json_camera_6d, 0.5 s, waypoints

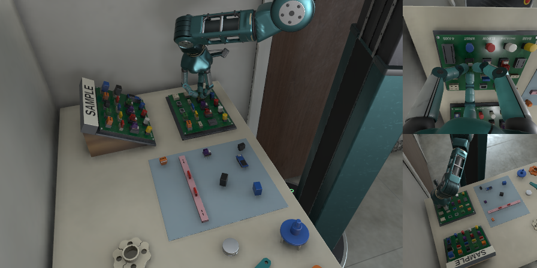R -7 -135 983, 6 75 66, -21 65 -73, 9, tips 0 -12 152, 12 7 153, -10 6 152. Base. Camera 1370, 0 -74 -67
{"arm": {"position": [-0.007, -0.135, 0.983], "rotation": [0.975, 0.095, -0.199, -0.212, 0.652, -0.728], "gripper": 0.009, "thumb": [0.000, -0.012, 0.152], "index": [0.012, 0.007, 0.153], "middle": [-0.010, 0.006, 0.152]}, "base": [0.000, 0.000, 0.000]}

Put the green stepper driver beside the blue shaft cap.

{"arm": {"position": [-0.008, -0.130, 0.988], "rotation": [0.976, 0.093, -0.198, -0.210, 0.652, -0.729], "gripper": 0.000, "thumb": [0.000, -0.005, 0.149], "index": [0.002, 0.004, 0.148], "middle": [-0.006, 0.005, 0.149]}, "base": [0.000, 0.000, 0.000]}
